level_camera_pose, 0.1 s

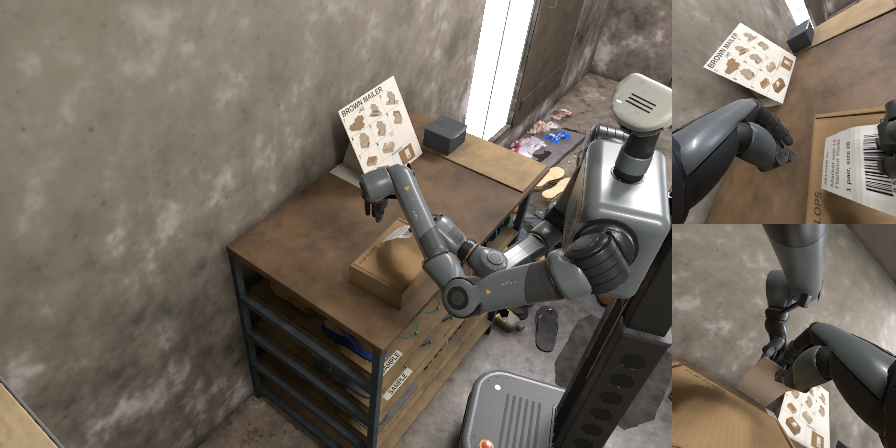R 214 1087 1143, -68 46 57, -36 -89 28, 0, tips 17 41 123, 24 54 124, 6 54 124, -13 51 121. L 117 1102 1226, 0 100 0, -4 0 -100, 5, tips 17 -36 124, 24 -57 125, 6 -57 124, -14 -58 121. Base. Camera 1249, 0 68 73, 100 0 0
R553772536432546557464411528000t500500500i500500500m500500500r500500500 L529776557500600500496500400005t500500500i500500500m500500500r500500500 B500500500

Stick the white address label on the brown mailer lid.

R552777537430542558467409526000t501508497i500495497m500497499 L531777555
